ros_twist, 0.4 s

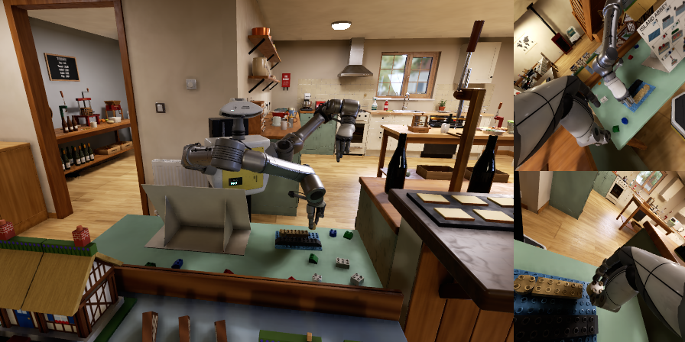R 445 201 74, 0 -1 -100, -64 77 -1, 24, tips 15 30 134, 26 70 135, 7 70 135, -11 46 60. L 382 363 341, 0 0 -100, -71 70 0, 34, tips 13 -16 134, 16 -85 135, 7 -47 80, -11 -44 71. Base. Camera 1289 -419 637, -88 37 -30, 39 92 0

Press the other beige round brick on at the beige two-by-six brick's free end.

right_twist: {linear: {x: -0.003, y: 0.023, z: -0.074}, angular: {x: -0.01, y: 0.00, z: 0.01}}
right_gripper: {position: 0.009}
right_thumb: {thumb_x: -0.001, thumb_y: -0.005, thumb_z: 0.003}
right_index: {index_x: 0.000, index_y: 0.000, index_z: 0.000}
right_middle: {middle_x: 0.001, middle_y: 0.003, middle_z: 0.000}
right_ring: {ring_x: 0.000, ring_y: 0.000, ring_z: 0.000}
left_twist: {linear: {x: 0.000, y: 0.000, z: 0.000}, angular: {x: 0.00, y: 0.00, z: 0.00}}
left_gripper: {position: 0.034}
left_thumb: {thumb_x: 0.000, thumb_y: 0.000, thumb_z: 0.000}
left_index: {index_x: 0.000, index_y: 0.000, index_z: 0.000}
left_middle: {middle_x: 0.000, middle_y: 0.000, middle_z: 0.000}
left_ring: {ring_x: 0.000, ring_y: 0.000, ring_z: 0.000}
cmd_vel: {linear: {x: 0.000, y: 0.000}, angular: {z: 0.000}}
